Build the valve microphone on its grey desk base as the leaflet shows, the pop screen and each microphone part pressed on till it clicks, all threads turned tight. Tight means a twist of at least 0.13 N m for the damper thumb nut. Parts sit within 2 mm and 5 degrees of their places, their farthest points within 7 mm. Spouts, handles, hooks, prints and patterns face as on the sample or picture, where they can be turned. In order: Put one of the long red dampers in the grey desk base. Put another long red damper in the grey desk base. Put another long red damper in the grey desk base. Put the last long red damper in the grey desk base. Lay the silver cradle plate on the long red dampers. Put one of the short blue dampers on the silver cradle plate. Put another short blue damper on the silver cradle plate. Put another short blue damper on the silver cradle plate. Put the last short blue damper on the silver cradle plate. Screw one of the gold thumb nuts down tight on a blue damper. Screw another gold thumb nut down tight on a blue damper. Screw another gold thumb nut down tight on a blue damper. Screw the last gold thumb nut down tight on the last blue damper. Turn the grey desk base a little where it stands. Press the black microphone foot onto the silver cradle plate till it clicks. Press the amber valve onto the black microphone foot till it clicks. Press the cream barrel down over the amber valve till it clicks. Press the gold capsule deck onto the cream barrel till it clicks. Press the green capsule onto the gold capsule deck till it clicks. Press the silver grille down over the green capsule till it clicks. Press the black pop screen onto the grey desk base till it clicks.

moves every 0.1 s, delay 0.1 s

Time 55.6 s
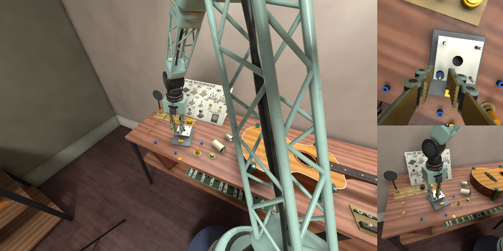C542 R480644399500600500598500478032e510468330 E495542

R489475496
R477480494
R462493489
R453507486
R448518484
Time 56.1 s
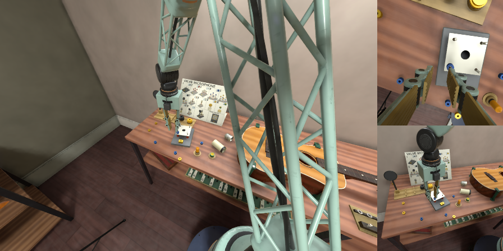C542 R468636396500600500598500478032e504466324 E495542

R449519484
R452521485
R458523487
R472523492
R486520496
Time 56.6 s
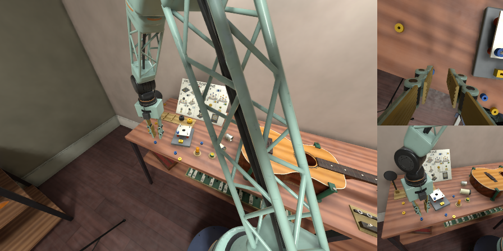C542 R446645389502600500598498478032e490472325 E495542

R496512499
hold
R501500500
hold
hold
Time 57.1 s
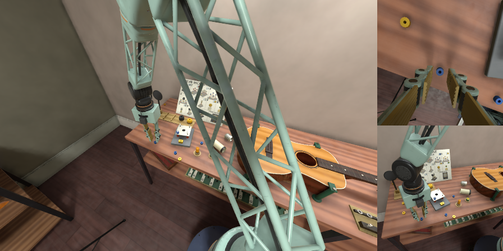C542 R442651388500600500598500478032e486475327 E495542

hold
R500506500
R500512500
R500515501
R500512501
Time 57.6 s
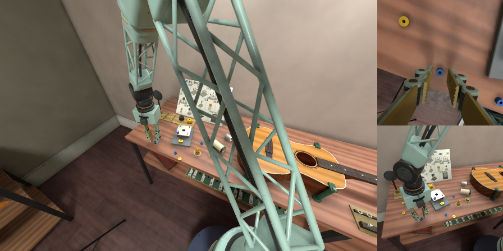C542 R442653388500600500598500478032e486476328 E495542

R500507500
hold
hold
hold
R500500500500500500468
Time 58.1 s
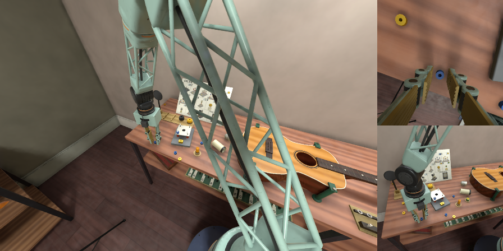C542 R442656388500600500598500478032e485478330 E495542

hold
hold
hold
hold
hold
hold
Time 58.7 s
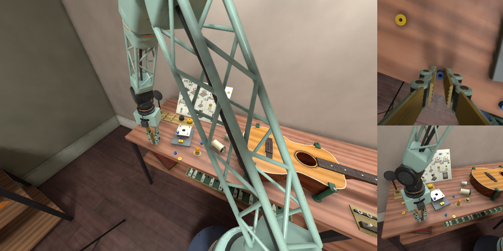C542 R442656388500600500598500478015e485478330 E495542

hold
hold
hold
R500492500
R502484501
R512475508
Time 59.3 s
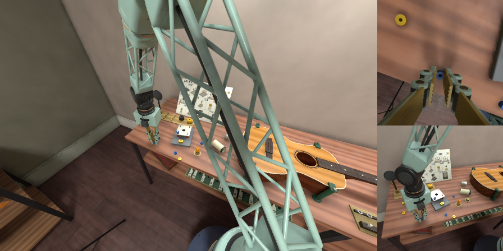C542 R442654388500600500598500478015e486476328 E495542

R523474517
R533475523
R538478527
R541481528
R541482528
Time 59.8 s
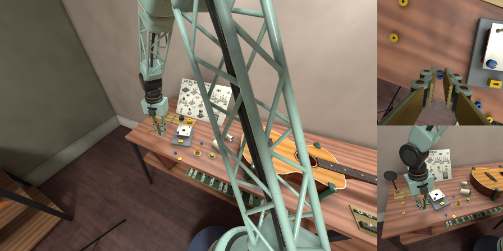C542 R457642398499600500598501478015e500471329 E495542

R541482527
R540482527
R539486527
R536491525
R525500518
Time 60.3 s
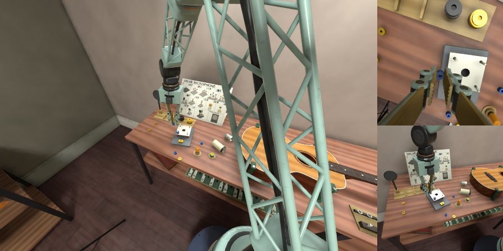C542 R476634410498600499598501478015e511469331 E495542

R513508509
R504510503
R501506500
hold
R500501500
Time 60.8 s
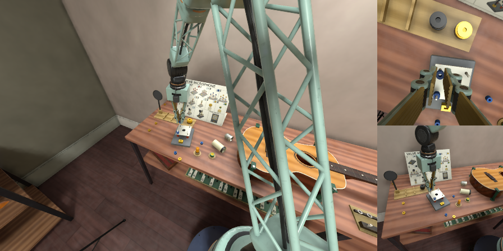C542 R483636415500600500598500478015e514470335 E495542

hold
hold
R500504499
R500508499
R500513500
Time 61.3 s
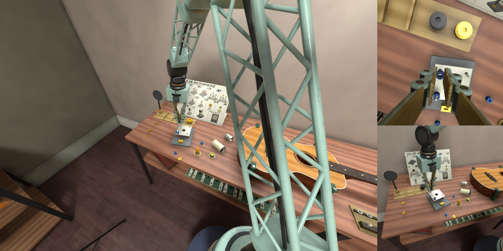C542 R483637415500600500598500478015e513471335 E495542

R500515500
R500515500
R500513500
R500507500
hold
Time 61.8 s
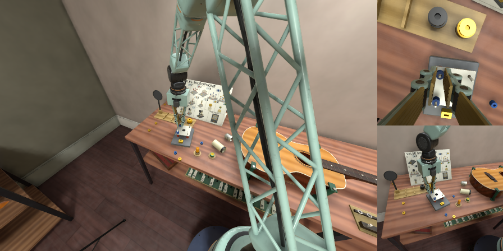C542 R483643415500600500598500478015e512474339 E495542

hold
R500501500500500500517
hold
hold
hold
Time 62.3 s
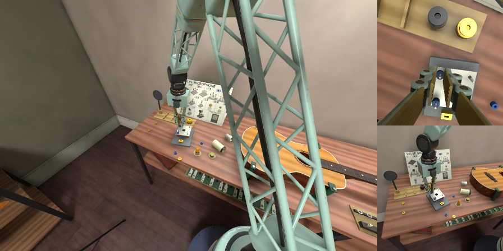C542 R483644415500600500598500478015e512474339 E495542

hold
hold
hold
hold
R500490500
R499480498
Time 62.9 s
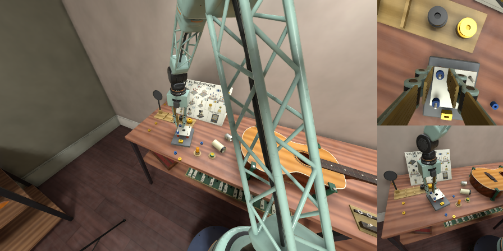C542 R483643415500600500598500478032e512473338 E495542

R498473487
R497476474
R496485458
R494497447
R493505442
